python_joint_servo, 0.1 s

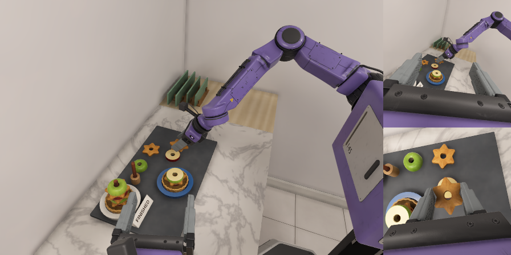R joints 111 23 48 94 52 55 74, 633 -114 96, 59 -2 -81, -4 -100 0, 51. L joints 144 61 15 89 53 -84 96, 538 284 331, 21 -98 -7, -98 -21 6, 94. Torso joints 741. Camera 438 504 709, 18 -75 -64, -96 -27 5
right.servo_j([1.936, 0.397, 0.842, 1.636, 0.906, 0.955, 1.287])
right.gripper.move(0.051)
left.servo_j([2.515, 1.073, 0.270, 1.550, 0.919, -1.473, 1.682])
left.gripper.move(0.094)
torso.move(0.741)

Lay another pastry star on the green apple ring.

right.servo_j([1.926, 0.257, 0.893, 1.597, 0.921, 1.043, 1.333])
right.gripper.move(0.048)
left.servo_j([2.515, 1.074, 0.270, 1.549, 0.919, -1.474, 1.682])
